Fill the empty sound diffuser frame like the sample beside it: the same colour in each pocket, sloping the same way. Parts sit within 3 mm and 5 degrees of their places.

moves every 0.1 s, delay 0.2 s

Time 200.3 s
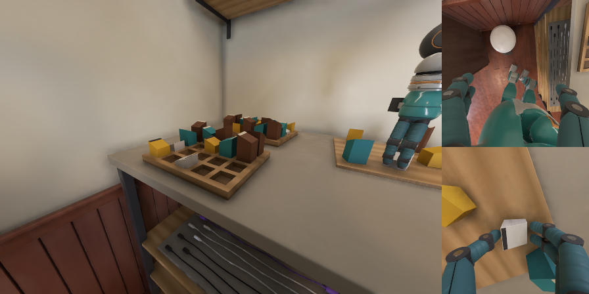C520 R603534331500600500416500446046t500468646i512531647m488531647e628442268 L439477254500600500571500570126t500575645i512426647m488426647e376432217 E474520

Rt500506500i500495500m500495500
Rt500506500i500495500m500495500
Rt500502499i500499499m500499499
Rt500505498i500496499m500496499
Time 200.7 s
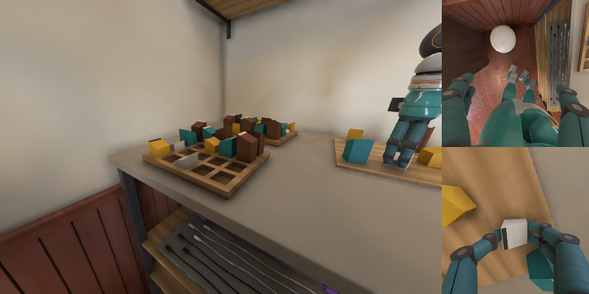C520 R603534331500600500416500446035t500474646i512526647m488526647e628442268 L439477254500600500571500570126t500575645i512426647m488426647e376432217 E474520

R500501500t500509497i500493498m500494498
R500499500t500511497i500492498m500492498
R500489500i500492498
R500478500i500491498m500492498
R500465500e504501486
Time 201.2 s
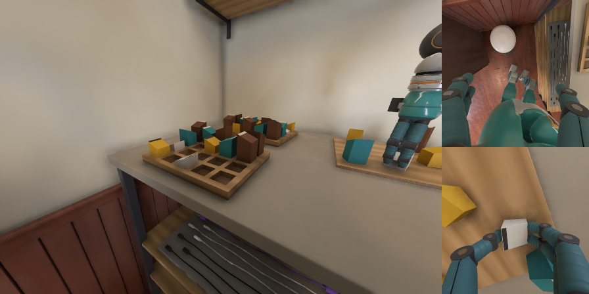C520 R603534331500600500416500446034t500475645i512526647m488526647e628442268 L439477254500600500571500570126t500575645i512426647m488426647e376432217 E474520

R497457500e504502486
R479459501500499500500e501501498
R458467502500497500500e497500512
R443479503500496500500e494500525
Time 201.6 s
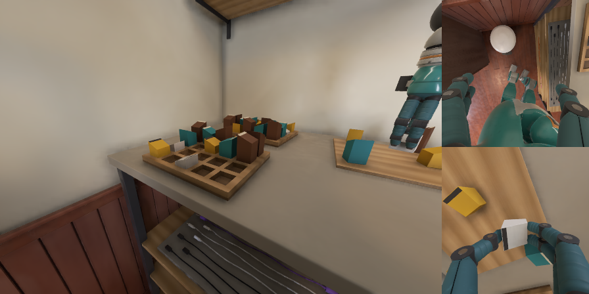C520 R603521331500600500416500446033t500475645i512525647m488525646e629442263 L439477254500600500571500570126t500575645i512426647m488426647e376432217 E474520

R438489502499495500500e490500535
R436495503500495500500e485499542
R435498503500495500500e481501546
R435499502500495501500
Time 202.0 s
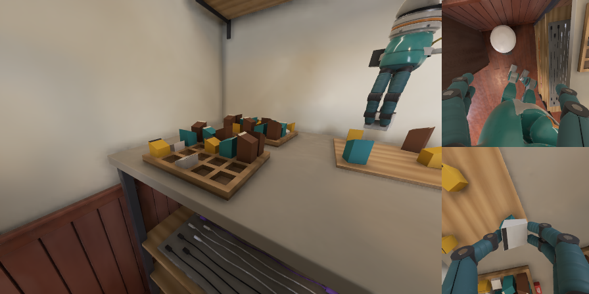C520 R581510331500600500419500441033t500475645i512525647m488525646e627442272 L439477254500600500571500570126t500575645i512426647m488426647e376432217 E474520

R435499502500494501500
R435500502499494501500
R435500503499494501500
R435499503500495500500e454500545
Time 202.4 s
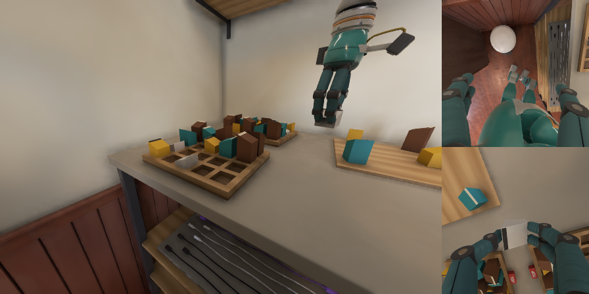C520 R554510332500600500424501435033t500475645i512525647m488525646e617443293 L439477254500600500571500570126t500575645i512426647m488426647e376432217 E474520

R435499503501495500500
R435499502500494501500
R436499502500494501500
R436499503500495501500
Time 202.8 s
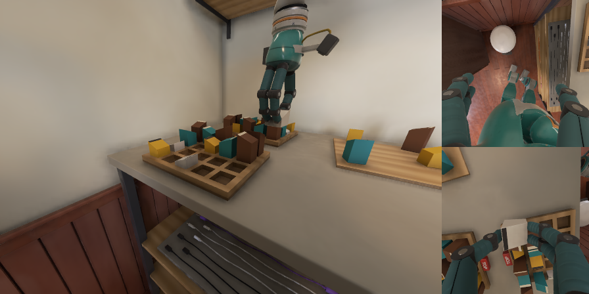C520 R526509333501600500430501429033t500475645i512525647m488525646e597443312 L439477254500600500571500570126t500575645i512426647m488426647e376432217 E474520

R436500502500495501500e440501521
R436501502500495500500
R436502502501495500500
R437508502501495501500
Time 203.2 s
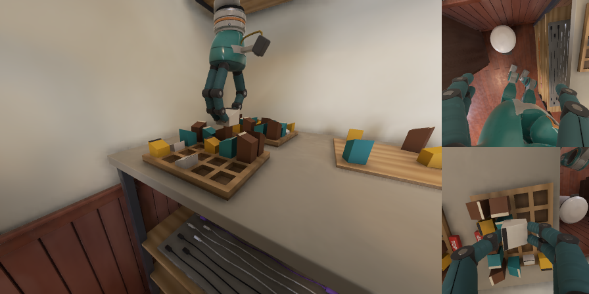C520 R498509334500600499436500424033t500475645i512525647m488525646e572445324 L439477254500600500571500570126t500575645i512426647m488426647e376432217 E474520

R441515502500495501500
R460528501
R481536501
R495534501501499501500
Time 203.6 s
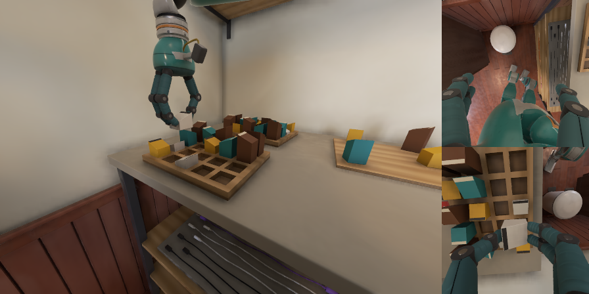C520 R471512335500600499441500419033t500475645i512525647m488525646e546449327 L439477254500600500571500570126t500575645i512426647m488426647e376432217 E474520

R500526500
R501517500
R500511500
hold
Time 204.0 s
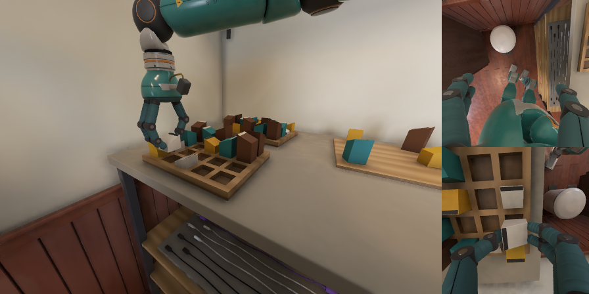C520 R466526335500600500443500418033t500475645i512525647m488525646e540456328 L439477254500600500571500570126t500575645i512426647m488426647e376432217 E474520

hold
hold
R501502501
R502505501500501500500
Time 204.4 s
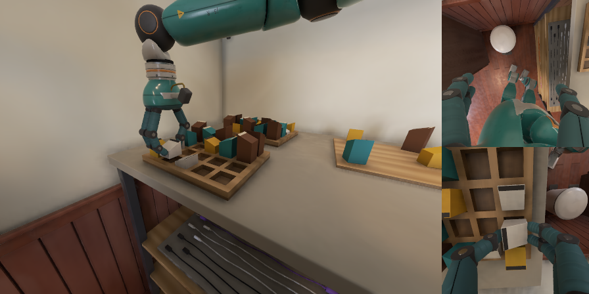C520 R466529335500600500443500418033t500475645i512525647m488525646e540457328 L439477254500600500571500570126t500575645i512426647m488426647e376432217 E474520

R502507501
R501506500
R500506500
R500506500
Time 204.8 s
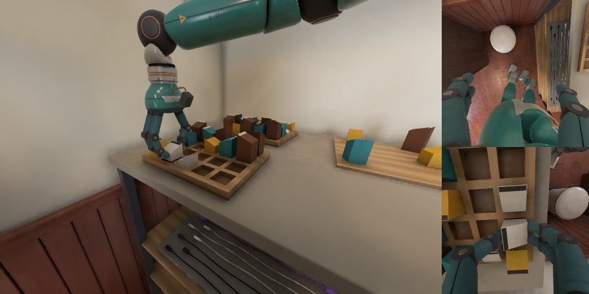C520 R467531336500600500442500419033t500475645i512525647m488525646e540458328 L439477254500600500571500570126t500575645i512426647m488426647e376432217 E474520

R500506500
R500505500
R500503500
hold
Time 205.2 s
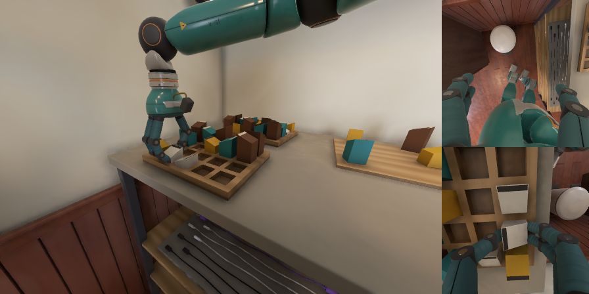C520 R467533336500600500442500419033t500475645i512525647m488525646e540460328 L439477254500600500571500570126t500575645i512426647m488426647e376432217 E474520

hold
Rt500505499i500496499m500496499
Rt500501500i500499500m500499500
Rt500498500i500502500m500502500
Rt500497500i500503500m500503500
Rt500496500i500504500m500504500
Rt500494500i500505500m500504500
Rt500494500i500505500
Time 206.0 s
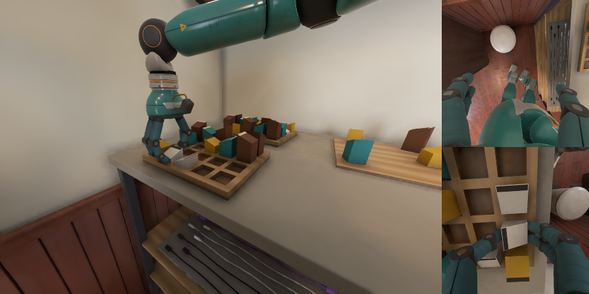C520 R467534336500600500442500419037t500473646i512527647m488527647e540460328 L439477254500600500571500570126t500575645i512426647m488426647e376432217 E474520

Rt500497500i500505500
Rm500502500
Ri500503500
R500495500
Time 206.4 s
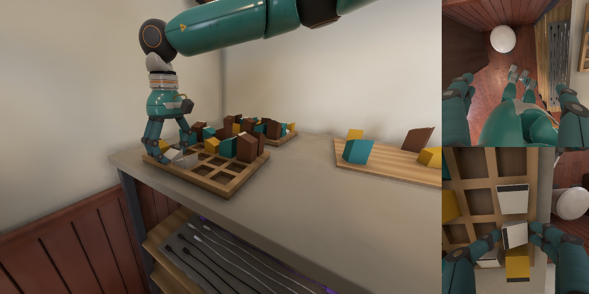C520 R467534336500600500442500419046t500467646i512531646m488530647e540460328 L439477254500600500571500570126t500575645i512426647m488426647e376432217 E474520

R500485500i500501500e500488499
R500471500i500499500
R500460500i500498500m500499500
R512459504500497500500
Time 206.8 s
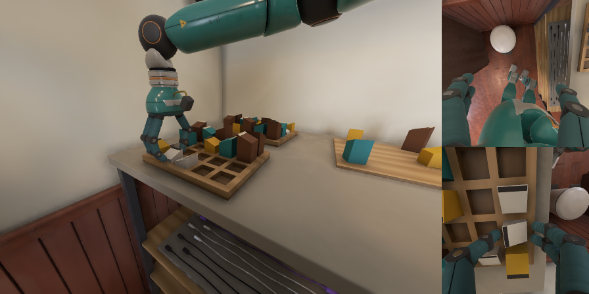C520 R467531335500600500442500419048t500467646i512533646m488532647e540458328 L439477254500600500571500570126t500575645i512426647m488426647e376432217 E474520

R533465510500492500500
R551477515500487500500i500499500
R560487517500485499500
R561495518500484499500
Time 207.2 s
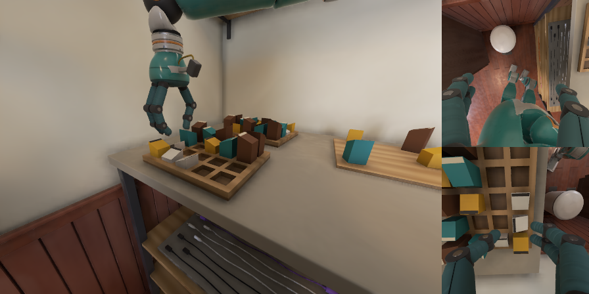C520 R473515337500600500446500416047t500467646i512532646m488531647e548450327 L439477254500600500571500570126t500575645i512426647m488426647e376432217 E474520

R561498518500484500500
R562500517499483500500
R562500517500482499500e548498484
R561500518500482499500e544497481
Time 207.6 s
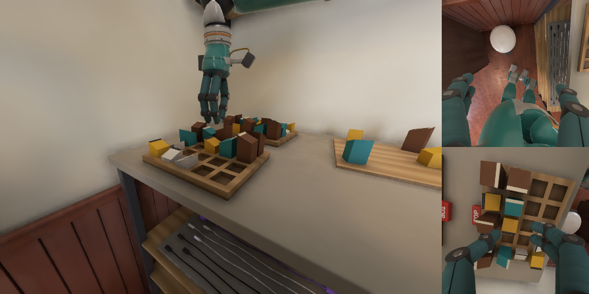C520 R499511345499600500467500406047t500467646i512532646m488531647e571448325 L439477254500600500571500570126t500575645i512426647m488426647e376432217 E474520

R561501518500482499500e542498479
R562501518500481499500e538498478
R562499518500481500500
R561501517500481500500
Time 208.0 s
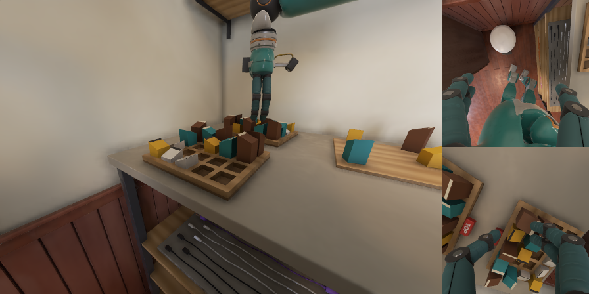C520 R525512352500600500493500400047t500467646i512531646m488531647e591447317 L439477254500600500571500570126t500575645i512426647m488426647e376432217 E474520

R561501517500481499500
R561500518501481499500
R561500518501481500500
R562500518500481500500
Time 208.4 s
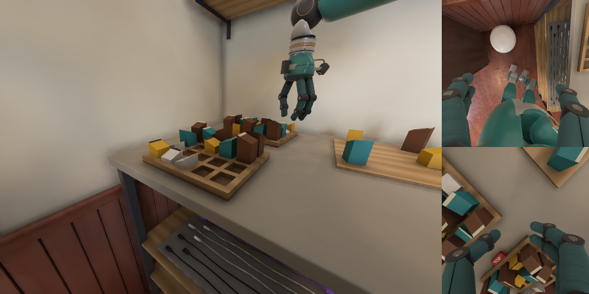C520 R551512360500600499521500402047t500467646i512531646m488531647e604447308 L439477254500600500571500570126t500575645i512426647m488426647e376432216 E474520

R562500517500481499500
R561501517500482499500
R561501517500482499500
R561502517500483499500
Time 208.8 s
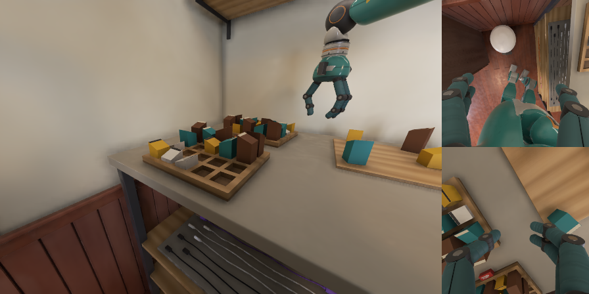C520 R578512368499600500546500411047t500467646i512531646m488531647e611447301 L439477254500600500571500570126t500575645i512426647m488426647e376432216 E474520

R561505518501484499500
R556510516501485500500
R547515513500488500500e489509513
R532517509500491499500
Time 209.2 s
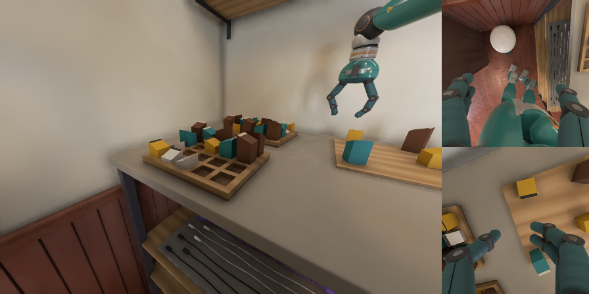C520 R604513375500600499566500425047t500467646i512531646m488531647e611449301 L439477254500600500571500570126t500575645i512426647m488426647e376432217 E474520

R516517506
R506514502
R501507500
hold
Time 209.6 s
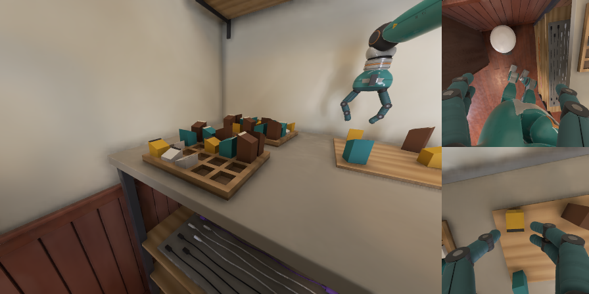C520 R618520380500600499576500435047t500467646i512531646m488531647e608452306 L439477254500600500571500570126t500575645i512426647m488426647e376432217 E474520

R500500500
hold
R500504501
R499512502
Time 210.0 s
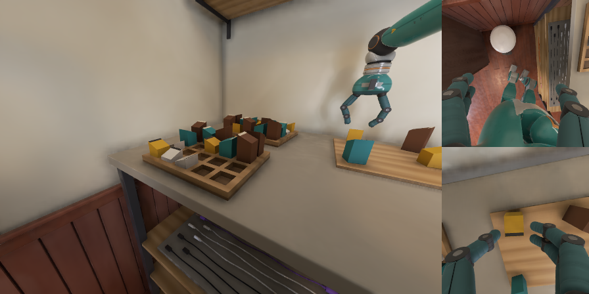C520 R619522380500600500576500435047t500467646i512531646m488531647e608453306 L439477254500600500571500570126t500575645i512426647m488426647e376432217 E474520

R499518502500500501500
R499519501
R500516501
R500512500
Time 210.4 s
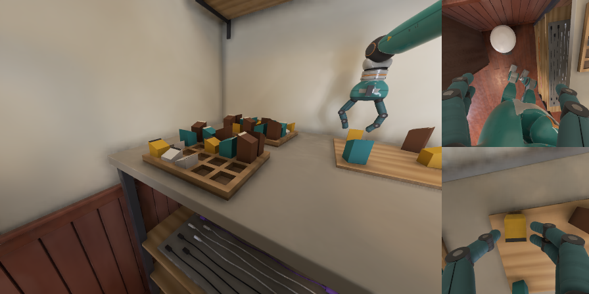C520 R618527380499600500576500435047t500467646i512531646m488531647e607455308 L439477254500600500571500570126t500575645i512426647m488426647e376432217 E474520

R500507500
hold
hold
R500500500
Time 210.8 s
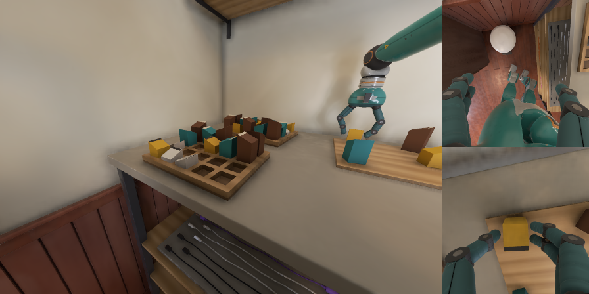C520 R618531380499600500576500435047t500467646i512531646m488531647e606457308 L439477254500600500571500570126t500575645i512426647m488426647e376432217 E474520

hold
Rt500505500i500495500m500495500
hold
Rt500505500i500495500m500495500
Rt500505500i500495500m500495500
Rt500505500i500495500m500495500
Rt500501500i500500501m500499500
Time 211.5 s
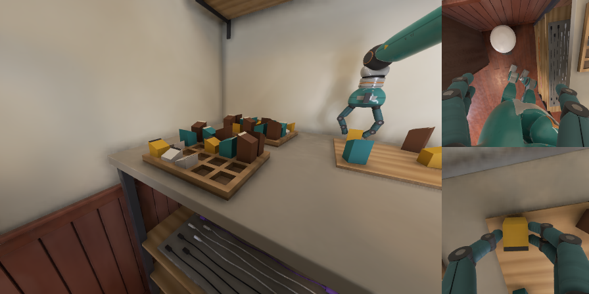C520 R618531380499600500576500435038t500472646i512527646m488527647e606457308 L439477254500600500571500570126t500575645i512426647m488426647e376432217 E474520

Rt500504498i500498499m500498499
Rt500508497i500495498m500495498
Rt500511497i500492498m500492498
hold
R500494500
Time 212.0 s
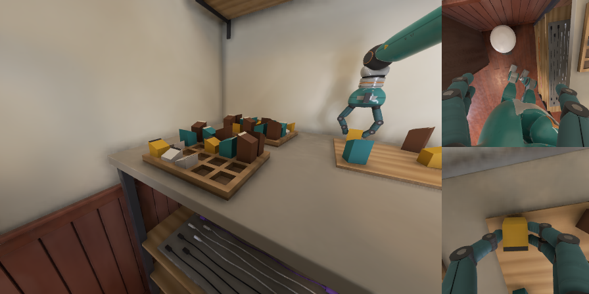C520 R618531380499600500576500435034t500474645i512526647m488525646e606457308 L439477254500600500571500570126t500575645i512426647m488426647e376432217 E474520

R500484500
R491476497i500492498
R477473493
R462474488
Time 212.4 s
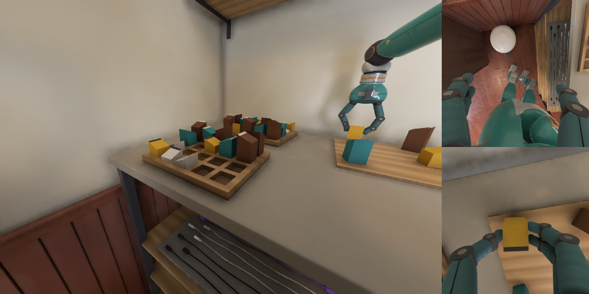C520 R618527380499600500576501435034t500475645i512525647m488525646e607456308 L439477254500600500571500570126t500575645i512426647m488426647e376432217 E474520

R449479485500499500500
R442484483
R440488482500498500500
R439490481
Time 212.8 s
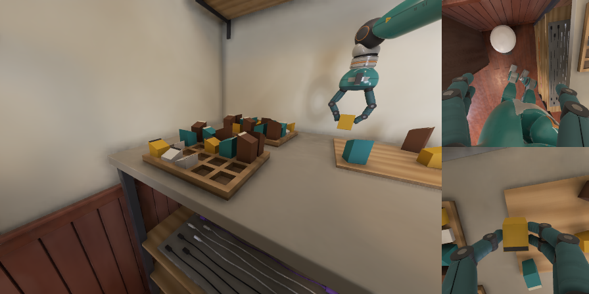C520 R600517375500600500576500435034t500475645i512525647m488525646e611449302 L439477254500600500571500570126t500575645i512426647m488426647e376432217 E474520

R439491481499499501500
R438491482499499501500
R439491482e488496511
R439491481499498501500
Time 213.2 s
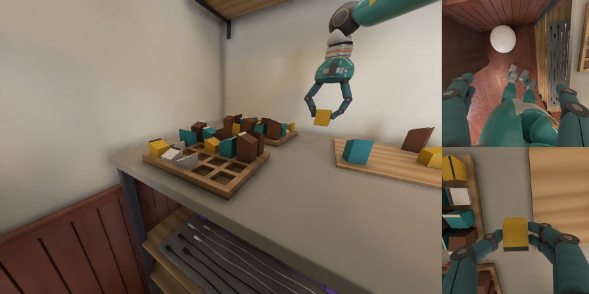C520 R574513367500600500578500437034t500475645i512525647m488525646e611447301 L439477254500600500571500570126t500575645i512426647m488426647e376432217 E474520

R439491482
R439492481500499500500
R439491481500499500500
R439491482500498500500
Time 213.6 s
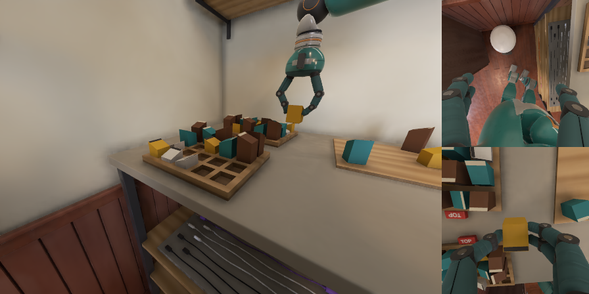C520 R548509359500600500579500438033t500475645i512525647m488525646e605446307 L439477254500600500571500570126t500575645i512426647m488426647e376432217 E474520

R440492482
R439491482499499501500e460496521
R439491481499499501500
R439493481500498500500
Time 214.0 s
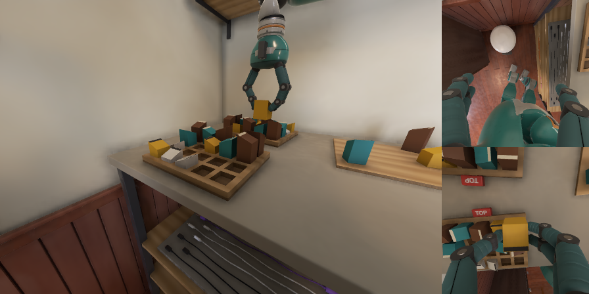C520 R523505351500600500580500440033t500475645i512525647m488525646e592447316 L439477254500600500571500570126t500575645i512426647m488426647e376432217 E474520

R439496481
R443505483500499501500
R451520485
R466533489e469513507
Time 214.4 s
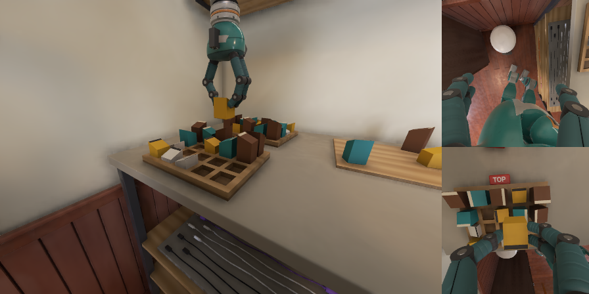C520 R497503342500600500581500442033t500475645i512525647m488525646e572446324 L439477254500600500571500570126t500575645i512426647m488426647e376432217 E474520

R485540495e486514504
R498539500
R501531500
R501522500500499500500
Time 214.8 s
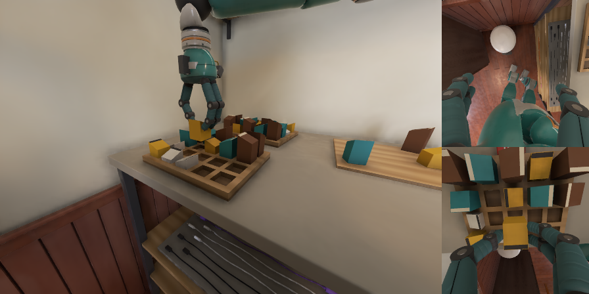C520 R485517339500600500581500442033t500475645i512525647m488525646e559451327 L439477254500600500571500570126t500575645i512426647m488426647e376432217 E474520

R500513500
R500507500
hold
hold
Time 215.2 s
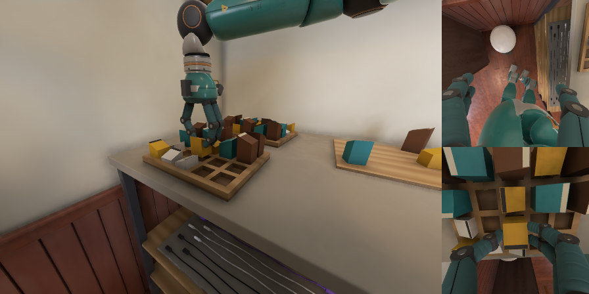C520 R485526339500600500582500443033t500475645i512525647m488525646e558456328 L439478254500600500571500570126t500575645i512426647m488426647e376432216 E474520

R500500500
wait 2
R499501500
R499503499
R499505499
R500505500
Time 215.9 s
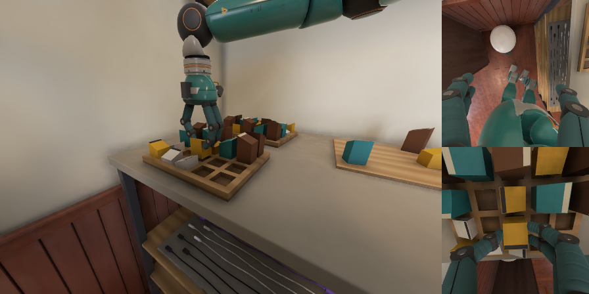C520 R485526339500600500582500443033t500475645i512525647m488525646e558456328 L439477254500600500571500570126t500575645i512426647m488426647e376432216 E474520

R500505500
R500506500
R500508500
R500507500
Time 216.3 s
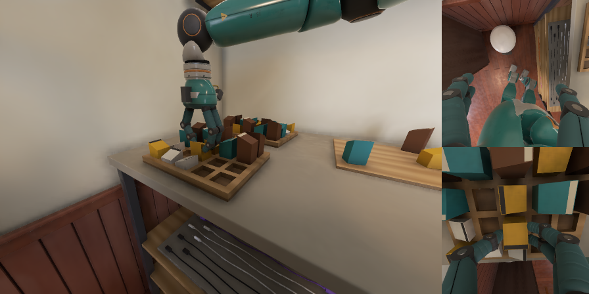C520 R485529338500600500582500443033t500475645i512525647m488525646e558457328 L439477254500600500571500570126t500575645i512426647m488426647e376432216 E474520

hold
hold
Rt500507498i500494498m500494498
Rt500502500i500498500m500498500
Rt500499500i500501500m500501500
